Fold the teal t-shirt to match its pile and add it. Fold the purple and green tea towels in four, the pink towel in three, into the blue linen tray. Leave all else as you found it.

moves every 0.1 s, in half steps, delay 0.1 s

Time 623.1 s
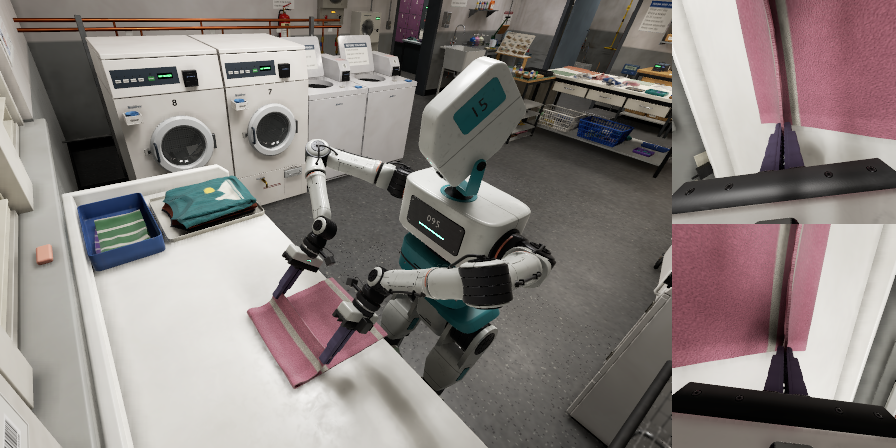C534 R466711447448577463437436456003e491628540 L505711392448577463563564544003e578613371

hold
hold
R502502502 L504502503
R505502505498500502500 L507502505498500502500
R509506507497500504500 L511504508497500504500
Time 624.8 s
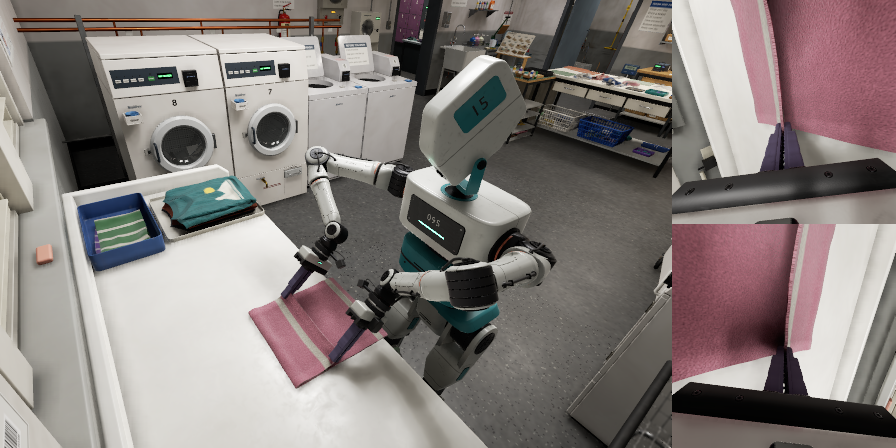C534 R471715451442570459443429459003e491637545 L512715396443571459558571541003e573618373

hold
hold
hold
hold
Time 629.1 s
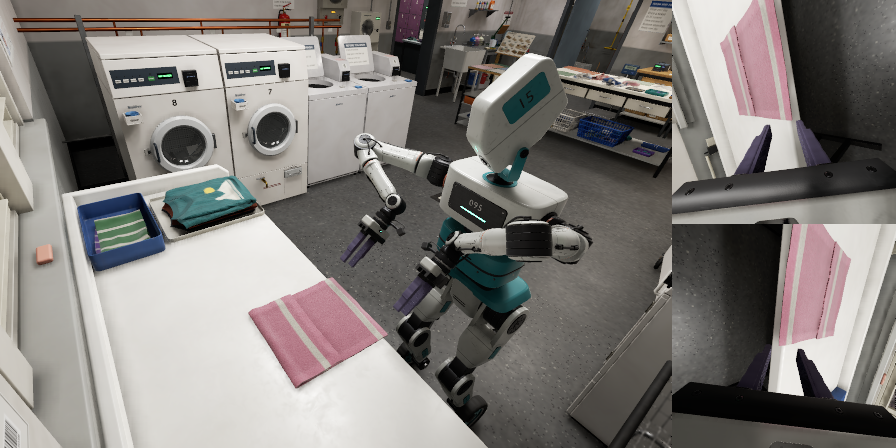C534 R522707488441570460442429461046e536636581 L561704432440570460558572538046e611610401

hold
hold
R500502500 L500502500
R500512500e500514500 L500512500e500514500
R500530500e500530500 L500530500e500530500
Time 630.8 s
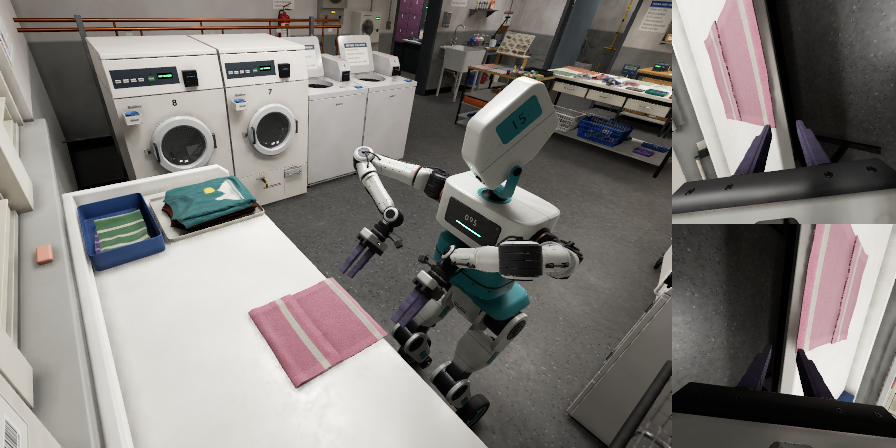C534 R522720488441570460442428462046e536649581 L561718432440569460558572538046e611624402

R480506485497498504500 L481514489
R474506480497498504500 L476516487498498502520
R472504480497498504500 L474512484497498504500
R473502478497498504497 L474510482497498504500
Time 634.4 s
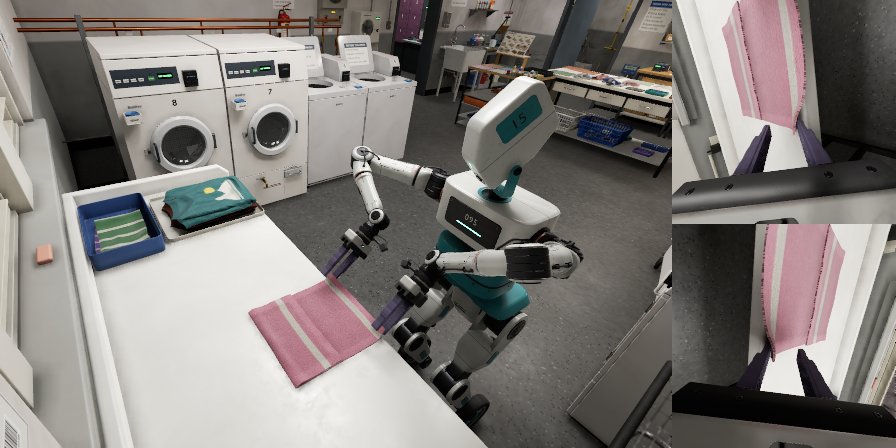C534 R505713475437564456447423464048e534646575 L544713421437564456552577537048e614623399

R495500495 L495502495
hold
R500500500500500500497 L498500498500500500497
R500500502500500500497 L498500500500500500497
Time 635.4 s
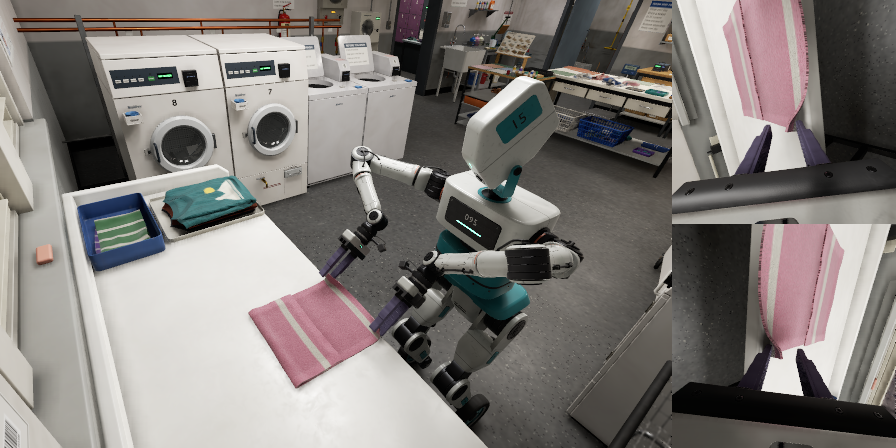C534 R503713474437564456448423463045e533646574 L543713420437564456552577537045e614623398

R504506503500500500484 L506504503500500500484
L502504502
hold
L500500500
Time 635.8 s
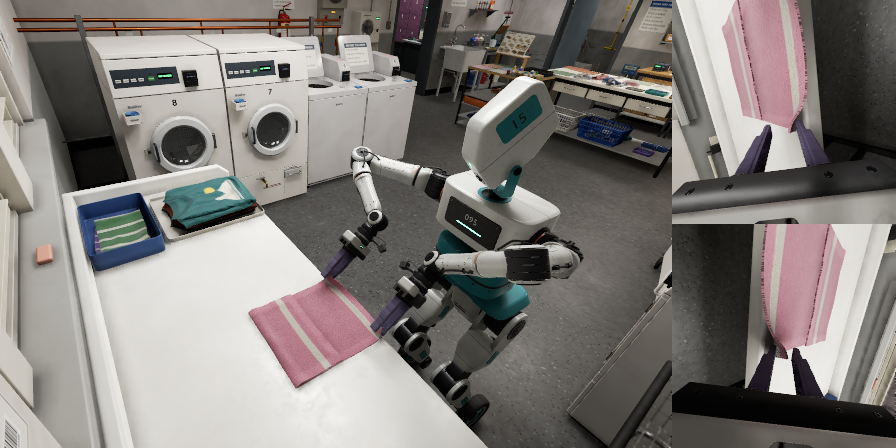C534 R504714474437564456448423463029e533647574 L543714420437564456552577537039e613624398

R500502500500500500491 L502500500498500500491
R502504500 L504502503
R504506503502500500490 L504506503500500500490
R505506505502500500490 L506508503500500500490
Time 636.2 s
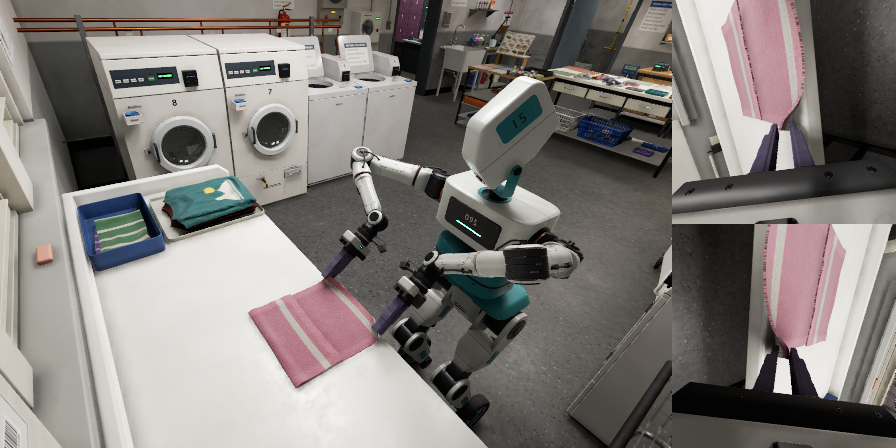C534 R504714474437564456447423464020e533647574 L544714421437564455552577537020e613624399

R507506505500500500496 L506508503500500500496
R505508505 L505506505
R506508503 L505506505
R506508503e500496498 L505508505e495498507
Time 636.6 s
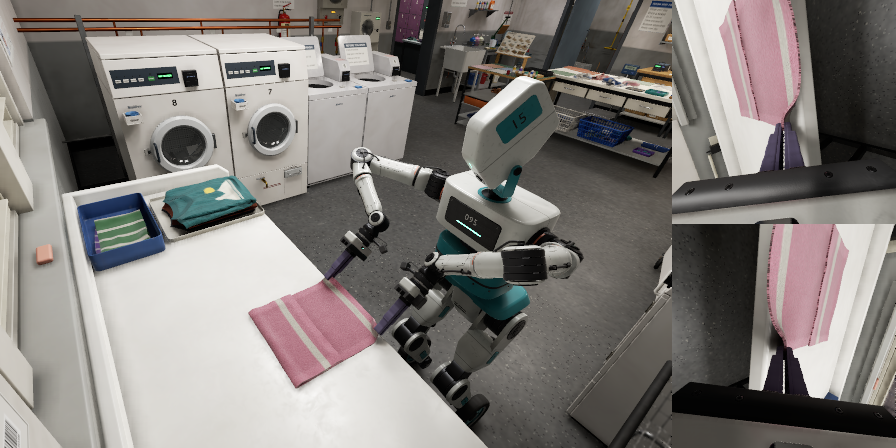C534 R505716475437564456448423463004e533648574 L545716421437564455552577537003e612625399

R506506503 L505508505
R504504503
hold
R500500500
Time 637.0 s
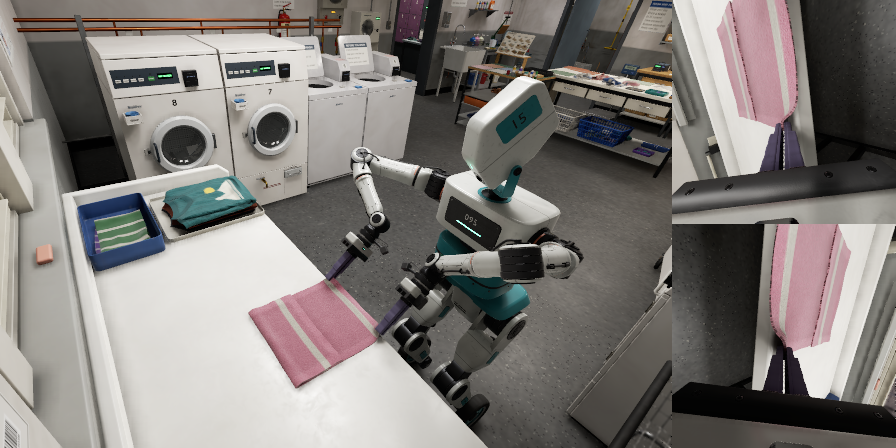C534 R506717476437564456448423463004e533648574 L546717422437564455552577537003e611625400

hold
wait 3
R496494497500498500514 L497494495500500498515
R493490495 L493490493502500498500
R495492495 L495492495
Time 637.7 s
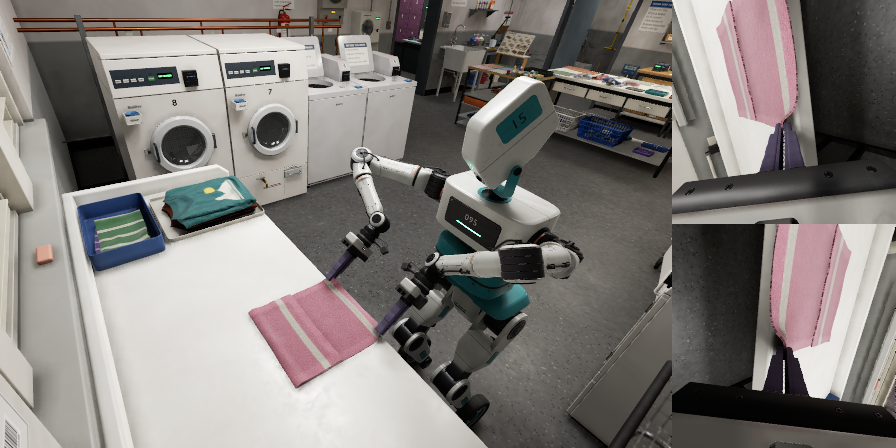C534 R506717476437564456448423463004e533647574 L545716422438564455553577537003e612624400

L496498499
R501500494 L491500505
R503500490 L487502508
R503500492
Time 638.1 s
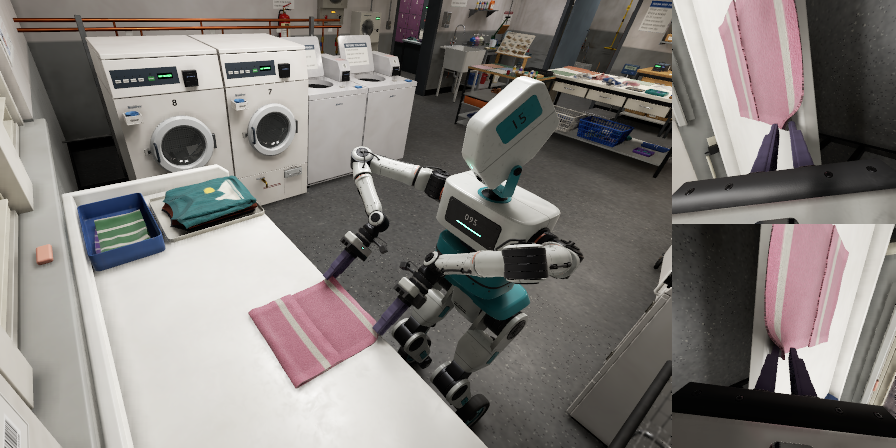C534 R505716475437564455448423463018e533647574 L544715422438565456553576537018e612624400

L498500502
R500500500
R500500500500500500491 L500500500500502500491
R500500500500500500491 L500500500500500500491
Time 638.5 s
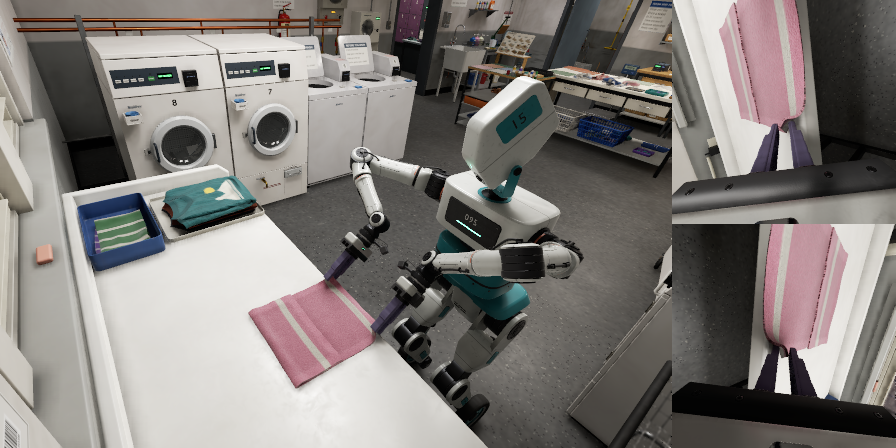C534 R506716474437564456448423463018e533647573 L543716422438565456553576537018e611624400

R500500500500500500491 L500500500500500500491
hold
R500500500500500500495 L500500500500500500492
L500500500500500500495
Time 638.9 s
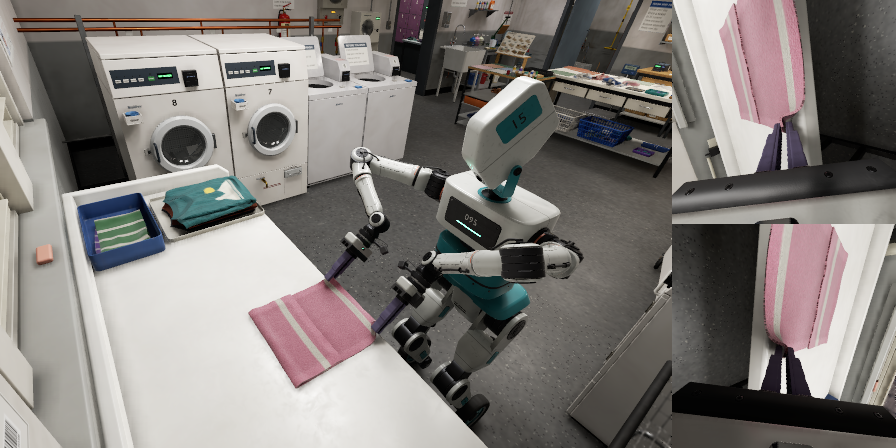C534 R506716474437564456448423463008e533647573 L543716422438565456553576537008e612624400

hold
hold
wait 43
R504506503 L504504503
R507508505 L506508503
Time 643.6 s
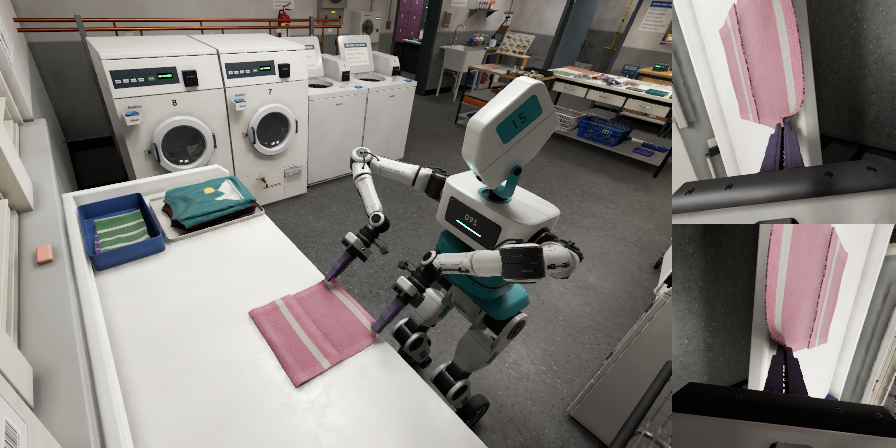C534 R506716474437564456448423463003e533647573 L543716422438565456553576537003e612624400

R505506505 L506508503
hold
L500500500
hold
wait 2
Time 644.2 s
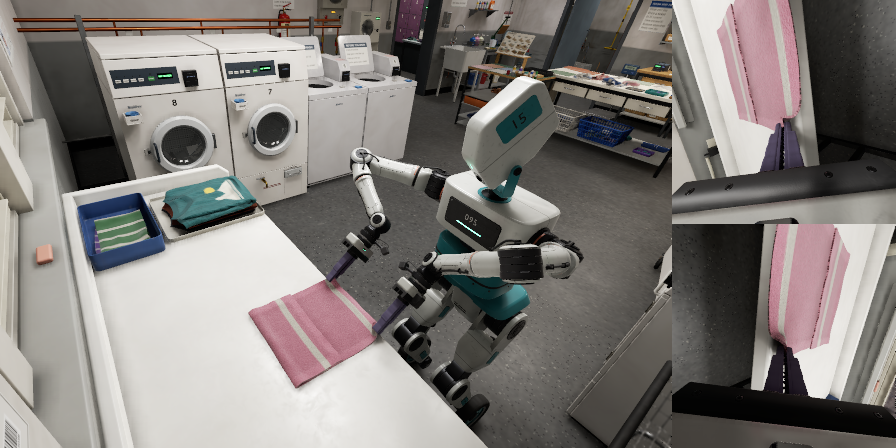C534 R507717474437564456448423463003e533648573 L544717423438565456553576537003e611625400

hold
R500500502 L504498499
R501500506 L508498499
R505498511 L514498498
R506498513 L518498499
R508498513 L518500501
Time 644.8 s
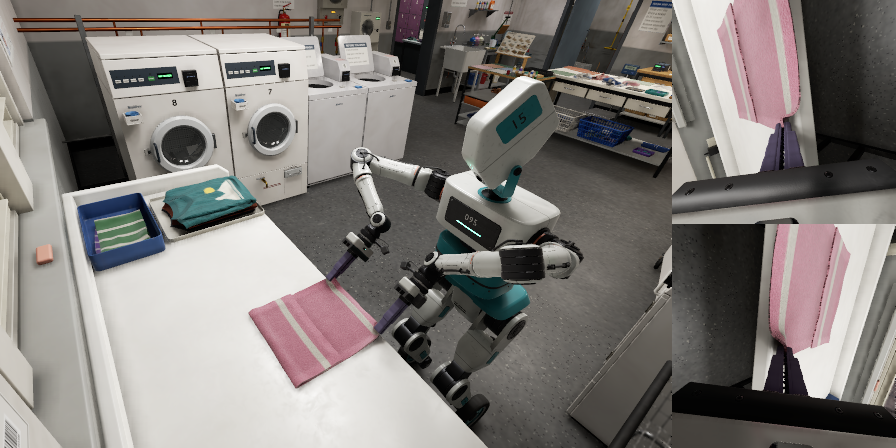C534 R507717476437564456448423463003e533648574 L545716423437565456553576537003e612625400

R508498513 L518500501
R506500515 L518500501500498502500
R506500515 L518500502
R508502513 L518504504
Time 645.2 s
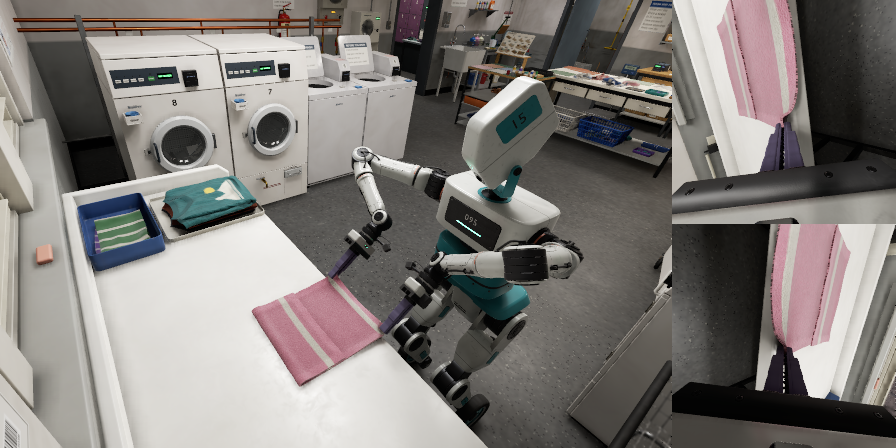C534 R509716479437564455448423463003e535648578 L549716423437564456552577537003e613624399

R508506513500502500500 L516506504
R508508513 L516508504
R510510514 L516510504
R510510514 L515510506e493500509
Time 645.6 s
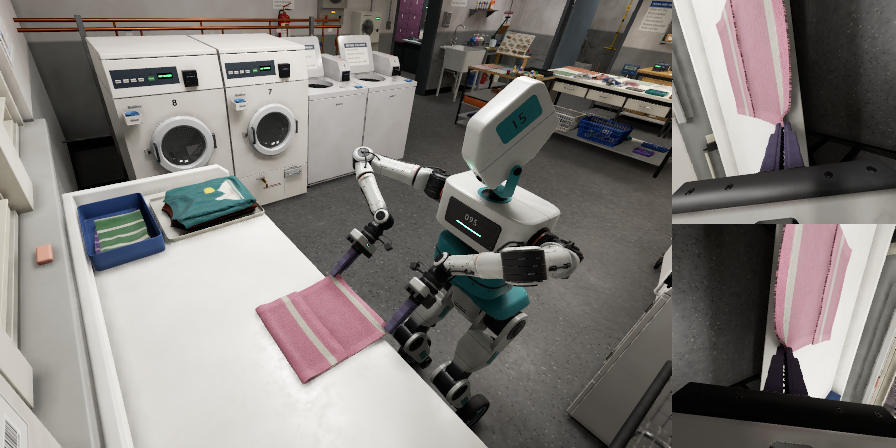C534 R511717481437564456448423463003e536649580 L553717424437564456552577537003e612625399

R511510512 L515508506
R509508509 L511506506
R505506507 L508506503
L504504503
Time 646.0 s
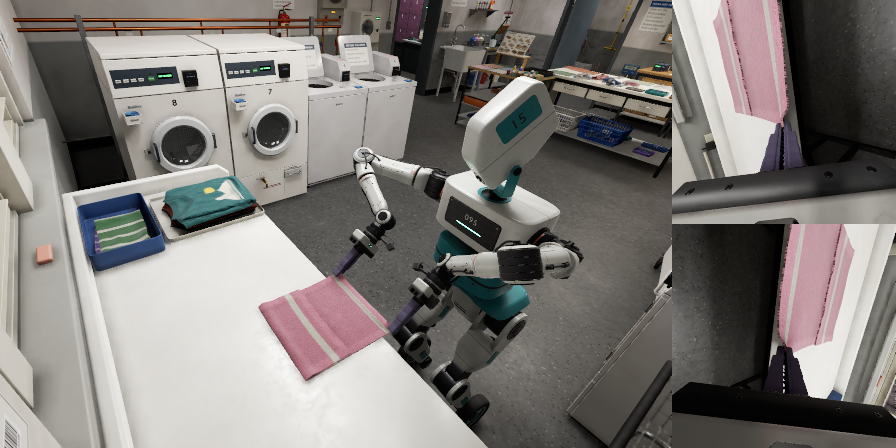C534 R513719484437564456448423463003e537651582 L556719425437564456552577537003e611626400

hold
hold
hold
hold
R504496503503500496500 L506496503501500496500
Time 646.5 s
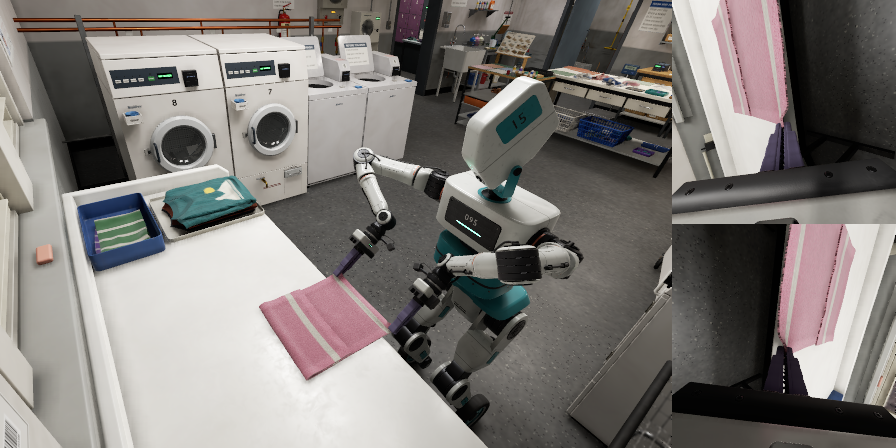C534 R513720484437564456448423463003e537651582 L556720425437564456552577537003e610626401

R509492505505500493500 L511492506503500492500
R515486510507500491500 L517486510505500491500
R518482513510500489500e504470501 L518484513508500487500
R518480513510500487500e505470505 L520482515510500485500
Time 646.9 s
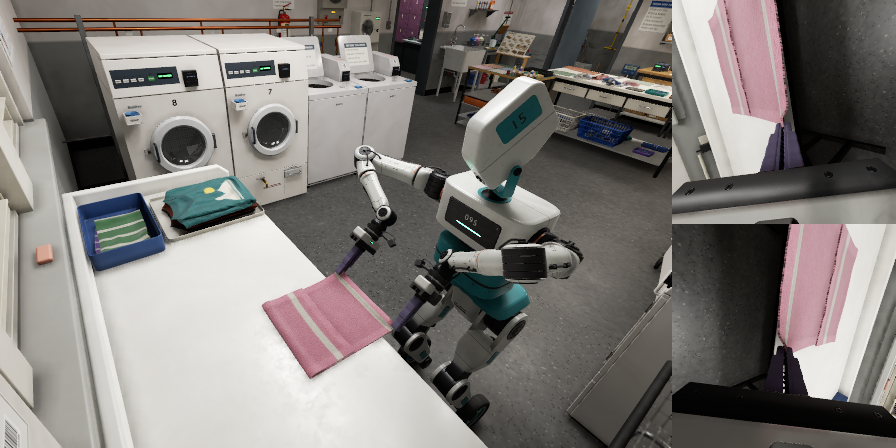C534 R515718485440568457444427461003e537649583 L558718427440568458555574539003e612624400

R518482513510500485500 L520480515510500485500
R518482513510500485500 L520480515510500485500
R518480513512500486500 L520480515508500487500
R518480513512500488500 L520482513508500487500
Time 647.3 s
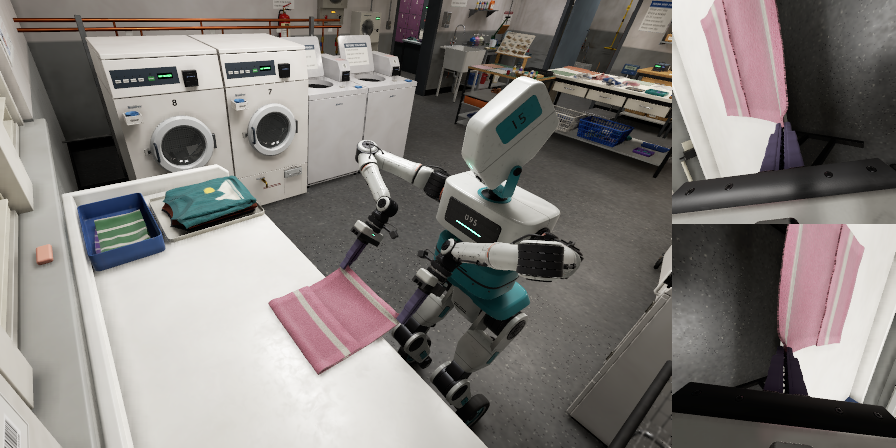C534 R520713488449578463437437455003e539644584 L563713431448578464564563544003e618619397

R518480513510500487500 L520480513510498485500
R518478513510502485500 L518480513510498485500
R518478513510502485500 L518478513510500485500
R518480513510500487500 L518478513510500485500
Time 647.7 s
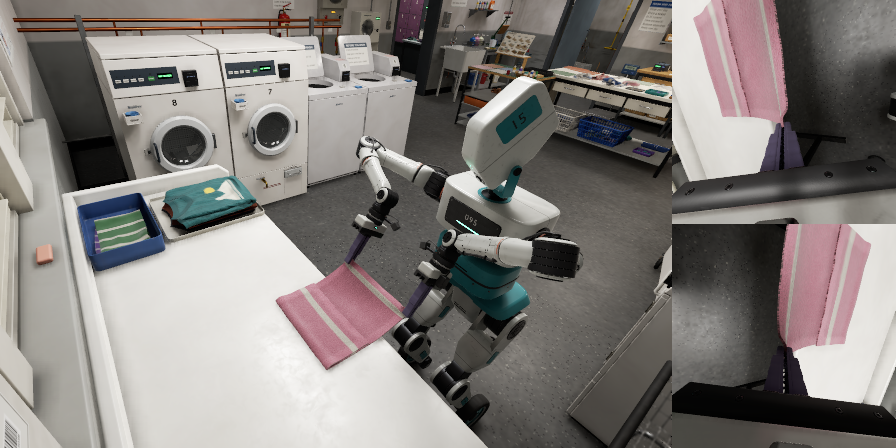C534 R523709491456584469431446451003e540639585 L567709433456584468569554548003e623616394

R518480513510500487500 L518478513508500487500
R516478512510500485500 L518478515508500487500
R516478512510500485500 L516478512510500485500
R516476512510500487500 L516478512510500485500
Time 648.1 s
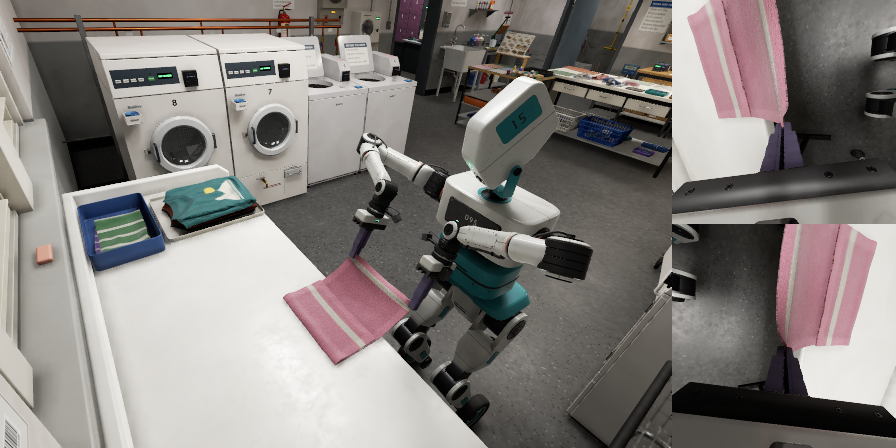C534 R528704494466591476426459447003e540636584 L572704437466591475574542552003e627614392

R518476513510500487500 L518478513510500485500e515492496
R518476513510500485500 L518476513510500485500
R516478512510500485500e501478490 L517478510508500487500
R513482510510500489500 L513482508508500489500
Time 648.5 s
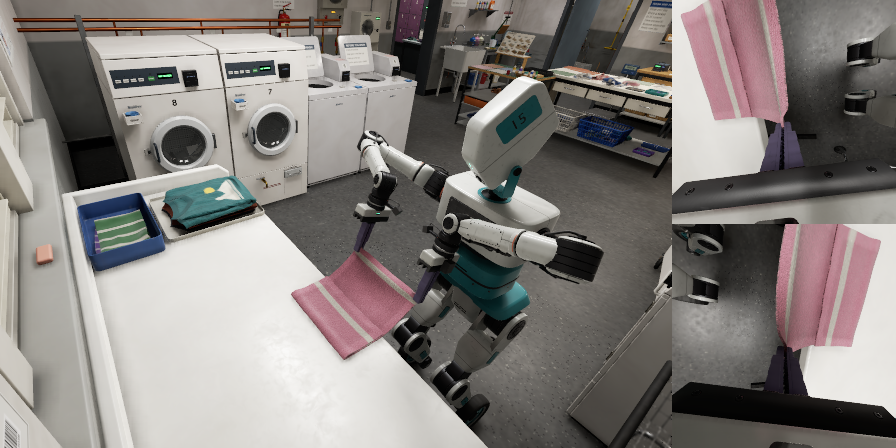C534 R532699497476595483422470445003e541633583 L575699439476595483578530555003e630613391

R509488507507500493500 L509488505505498491500
R505494505 L506494503
L502498502
hold
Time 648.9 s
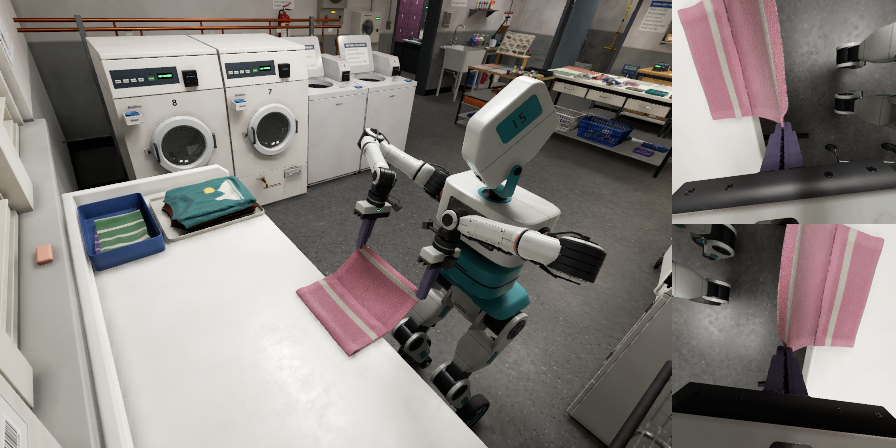C534 R533696498480597486421476444003e541630582 L577696440481597485579524556003e631612390

hold
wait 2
R502500502502502498500 L502500500
R504500503503502496500 L506500503502500498500
R507500505503500496500 L507498505505500497500
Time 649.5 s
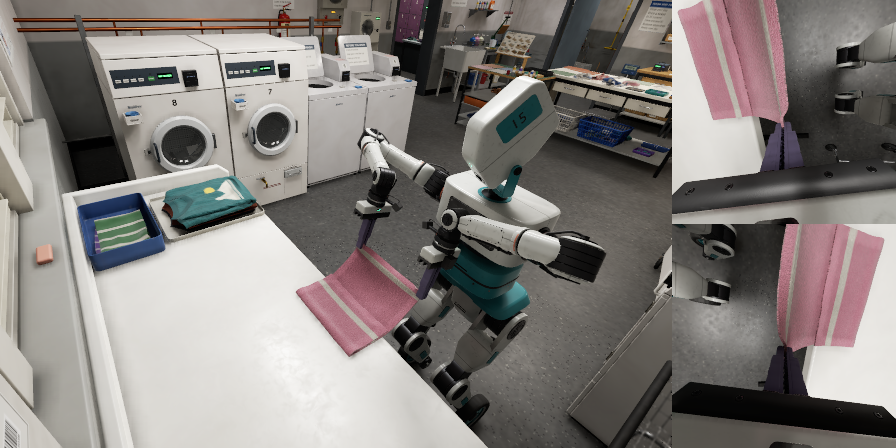C534 R533696498480597486421476444003e541630582 L577696440481597485579524556003e631612390

R509500507503500496500 L509498505
R507500507 L507500505502502498500
R505500505503500496500 L508500503502502498500
hold
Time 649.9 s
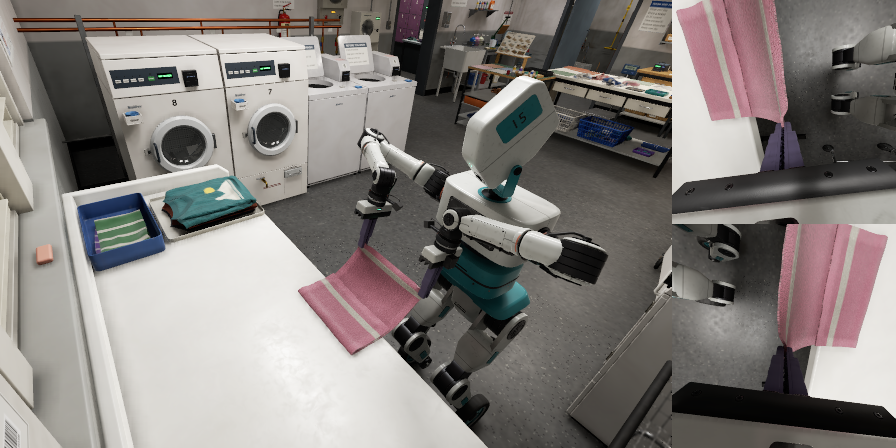C534 R535696499483598488420479444003e541630582 L579696441482598487580522556003e632613389

L502500500
hold
hold
R494492497 L495492495500498498500
R487484492500500498500 L487484490503498496500
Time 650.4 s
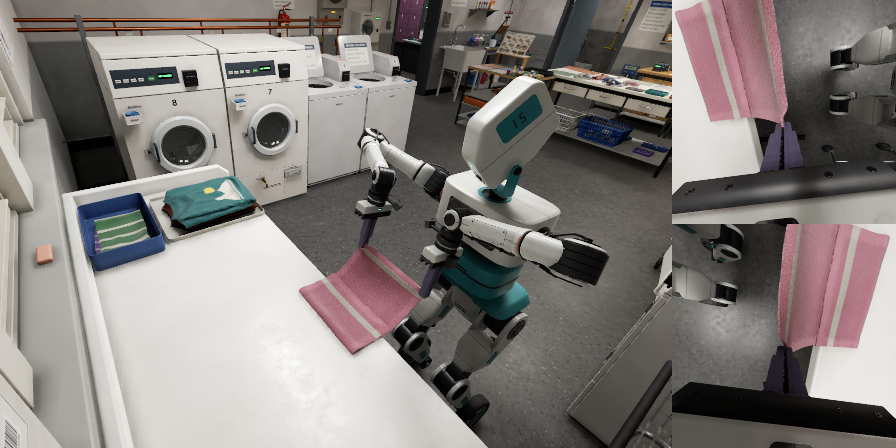C534 R536696500484598489420480444003e541630582 L579696442483598488580521556003e632613389

R480478487503500496500 L480478487503500494500
R476474485505500495500 L474476482503500494500
R472476482 L472476480503500494500
R471478480503500496500 L471478478503500492500
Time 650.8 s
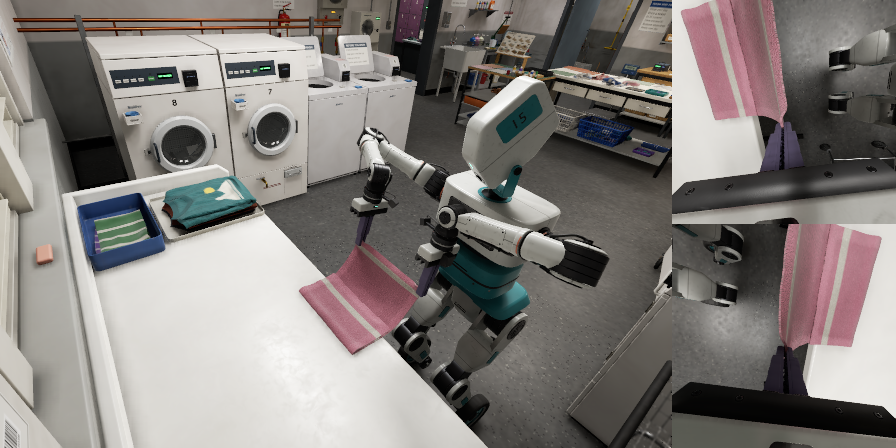C534 R532692497486599490419483443003e540628579 L575692439486599490580517557003e632614388

R469482479505500497500 L469482477503500494500
R467484477505500495500 L467486477505500495500
R467486477503500494500 L467488475505498495500
R467488477503500496500e495488467 L465488475503498494500
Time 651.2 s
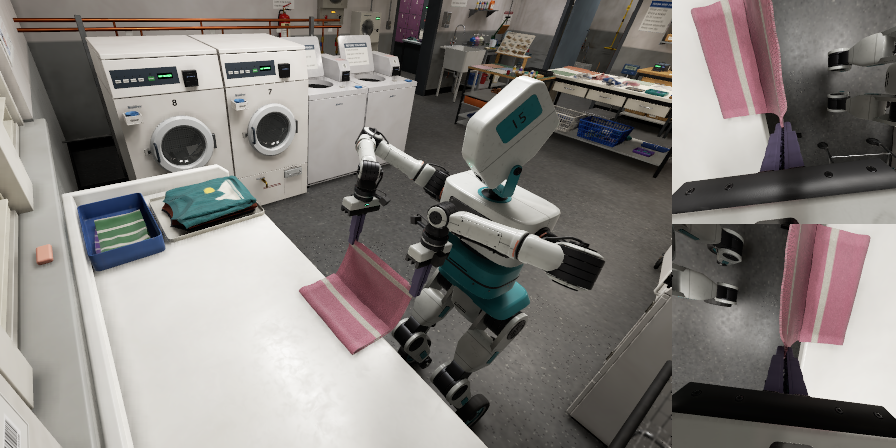C534 R526688493489599493419487443003e538626572 L569688435490599493581512557003e630616388

R465490477505500497500e495488463 L465490475503500496500
R465492477505500497500e493492461 L465492475503502496500
R467496477503500494500 L465496473503500496500
R467500477503500496500 L465500475503500496500
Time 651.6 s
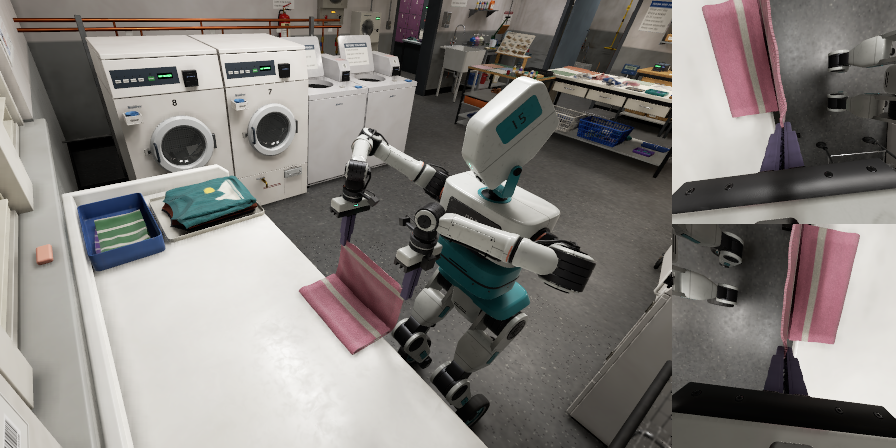C534 R518685487494600496419493442003e536624563 L561685429495600496581507558003e627618389

R467504477502500498500 L465506477501500496500
R467508477502500498500 L467510475501500496500
R467516477502500498500 L467516475502500498500
R467520477502500498500 L467520475502500498500
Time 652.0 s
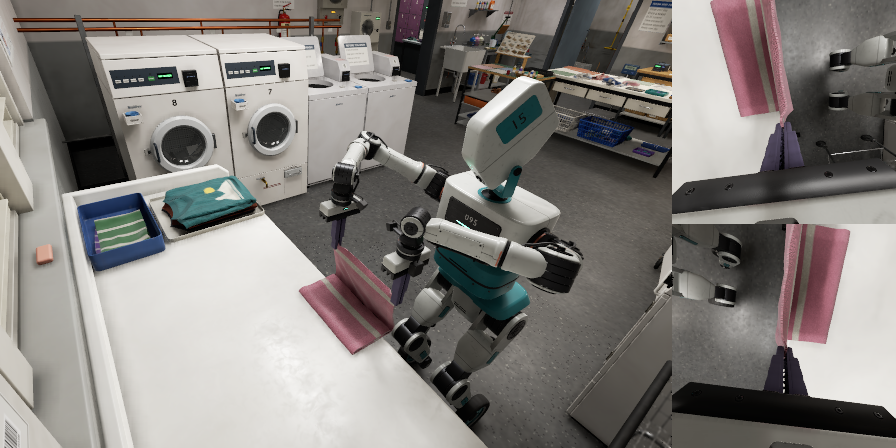C534 R510686482497600497418496442003e534625555 L553686424498600498582503558003e622621391

R469522479502500498500 L467522477500500498500e478512513
R471522480502502498500 L469522479500500498500
R472524482 L471524480500500498500
R472526482502500500500 L473526478
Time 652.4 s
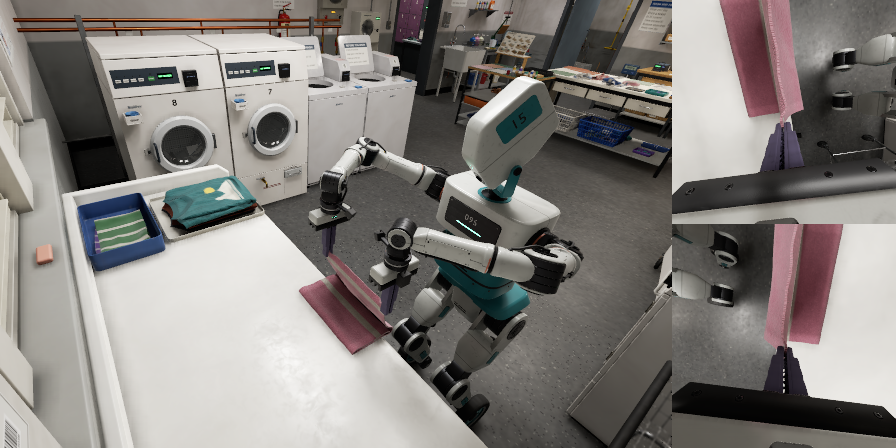C534 R504691477499600499418499443003e533627547 L546691419500600499582500558003e617625393

R474528484 L474528482
R478532485500500500500 L478530485
R480534485 L478534483500500500500
R480536487 L478536483
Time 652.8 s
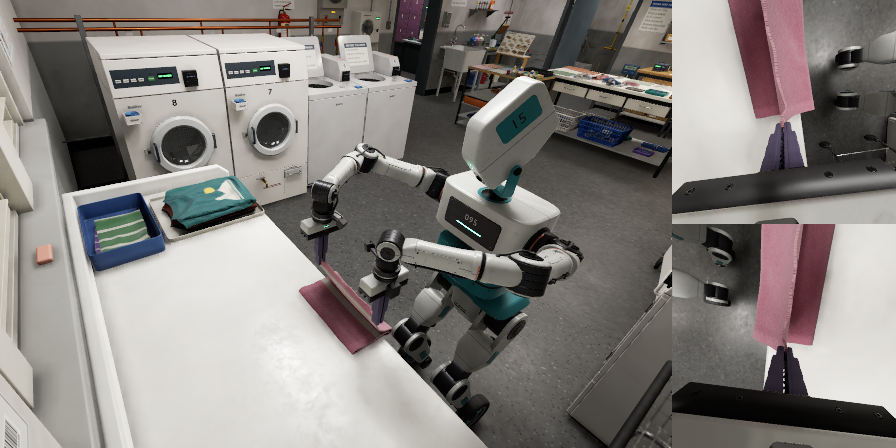C534 R498697473500600500418500443003e532631541 L541697415501600500582500558003e613629395

R478536485 L480538485
R478534485 L480536485
R480534487 L478534485
R480534487 L480534485
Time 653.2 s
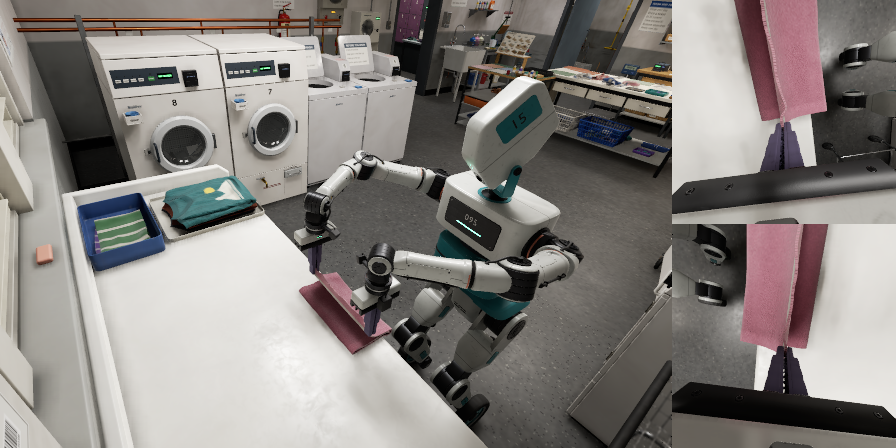C534 R494704471500600500418500443003e531636536 L537704412501600500582499558003e609635397

R484528488 L484528488
R489520492 L489520490
R494508497 L495510495
R498502500
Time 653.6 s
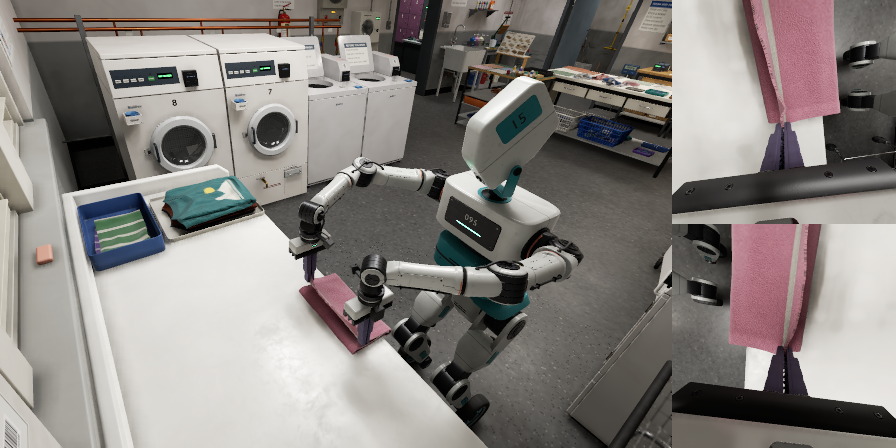C534 R490711468500600500418499443003e531640531 L533711408501600500582499558003e607639399

hold
hold
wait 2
R498502500502500498500 L500502500
R498506500 L498504500502500498500
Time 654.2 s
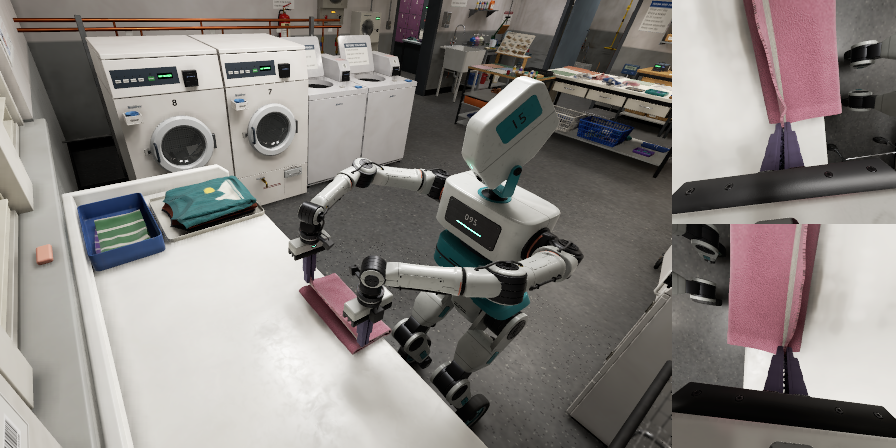C534 R490711468499600500418499443003e531640531 L532712408501600500582500558003e606639399

R498510500503498496500 L498508498505500497500
R496510499503498494500 L496508497505500495500
R496512499505500495500 L496510497
R496512499505500495500 L496510497503500496500
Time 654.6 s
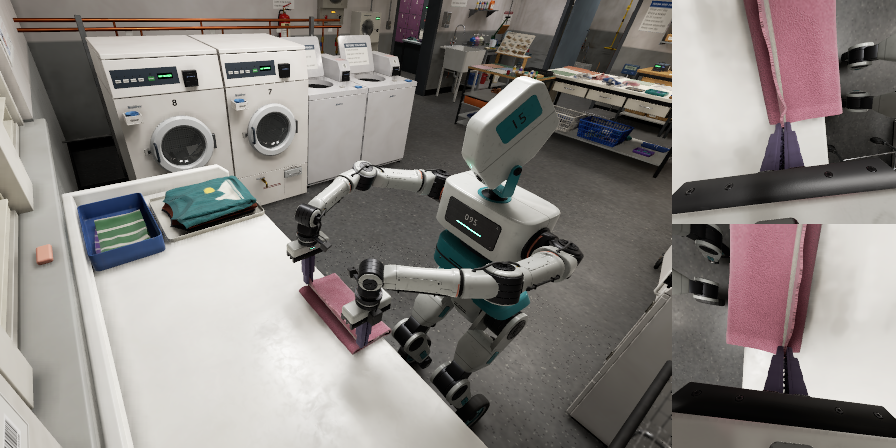C534 R489713467502600501419503442003e531642528 L532713408503600502582497558003e605641401

R498510500505500497500 L498508498503500496500
R498506500502500498500 L498506498
R498504502502500498500 L500502498500500498500
L500500500
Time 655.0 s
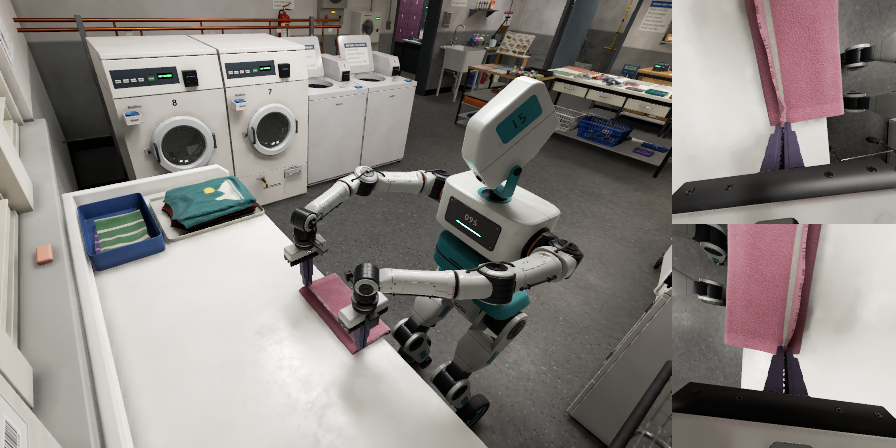C534 R489715467505600504419506442003e532644523 L531715408505600504581494558003e603644403

hold
hold
R500500500500500500532 L500500498500500500532
hold
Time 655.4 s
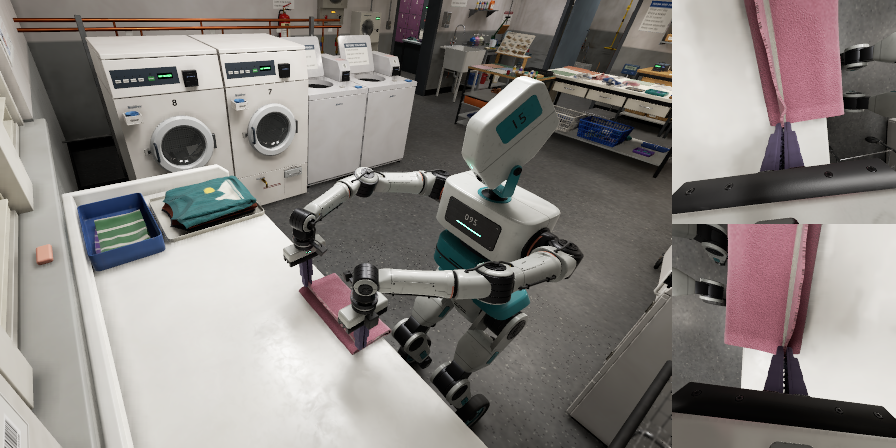C534 R489715467506600504419507442003e532644522 L531715408505600504581493558003e603644404

hold
hold
hold
hold
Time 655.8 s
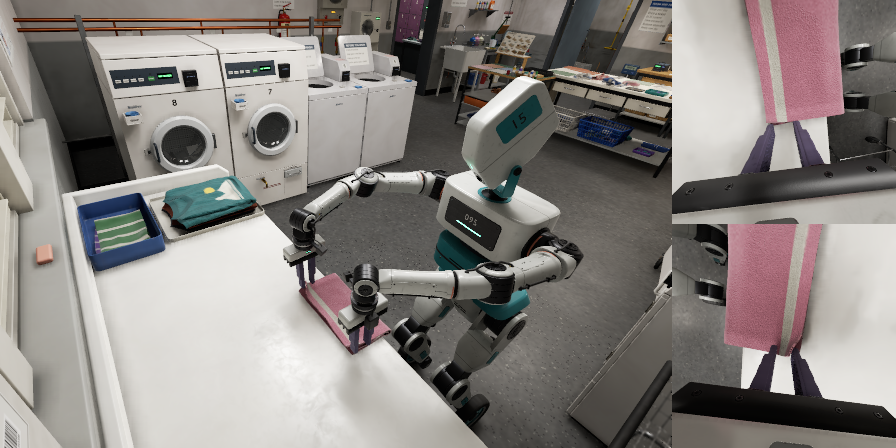C534 R489715467506600504419507442026e532644523 L531715407505600504581493558035e603644404

hold
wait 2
R494498499497500504500 L497500494498500502500
R486496500495500507504 L494500485495500505504
R478494513495500507500 L502496474495500507500
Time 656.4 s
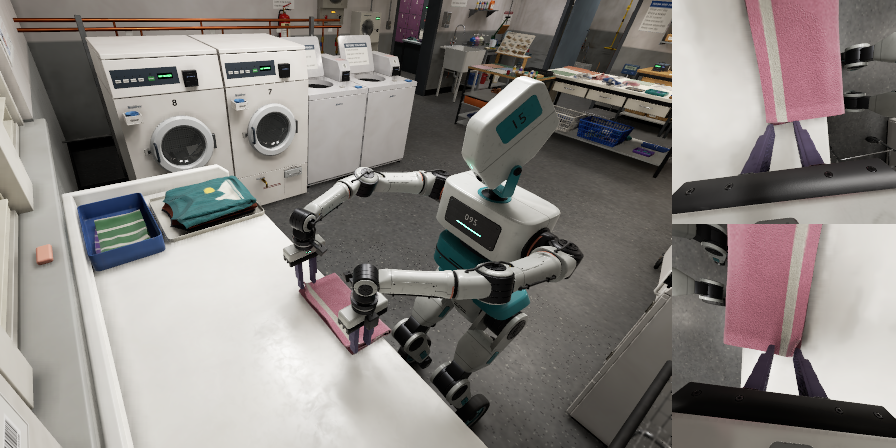C534 R488715467505600503419506442035e532644523 L531715407505600504581494558035e603644404

R475492521495500507507 L512492469495500505508
R481486522495500507500 L513486476495500507500
R494480515495500507503 L509480491493500509503
R504470513495500509500e498470546 L510470501493500509500
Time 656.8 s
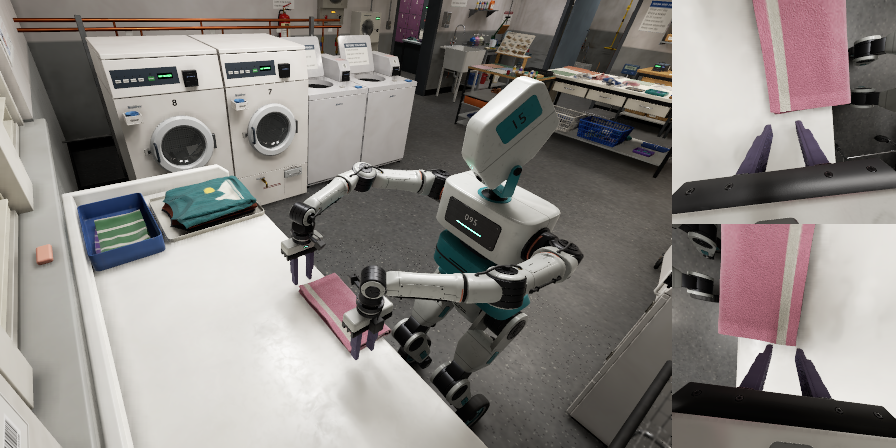C534 R484713471499600500418499442042e531642530 L532713402500600500582500558043e608641397

R512462512492500511504e499462552 L515462508495500509503
R518462513493500509500 L519460511495500509500
R520466513493500509504 L521466511493500509504
R519474511492500511500 L520476513492500511500
